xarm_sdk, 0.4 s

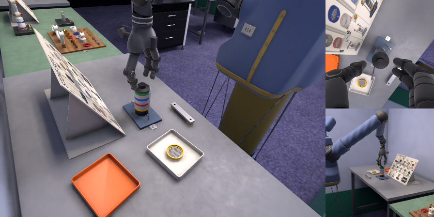R 682 -65 994, -1 0 -100, -90 -44 0, 70, tips 0 -47 177, 15 45 178, -15 45 178. Base. Camera 968 431 1347, -47 -60 -65, -82 56 8
arm.set_servo_cartesian([682.1, -65.5, 994.2, 179.7, 0.4, -64.1])
arm.set_gripper_position(390)
arm.move_thumb(0.0, -47.0, 176.5)
arm.move_index(15.2, 45.3, 178.1)
arm.move_middle(-15.2, 45.5, 178.4)
base.move(0.0, 0.0, 0.0)

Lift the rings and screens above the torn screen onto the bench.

arm.set_servo_cartesian([681.3, -67.5, 951.7, 179.7, 0.4, -64.1])
arm.set_gripper_position(392)
arm.move_thumb(0.0, -47.3, 176.6)
arm.move_index(15.2, 46.0, 178.1)
arm.move_middle(-15.2, 45.8, 178.4)
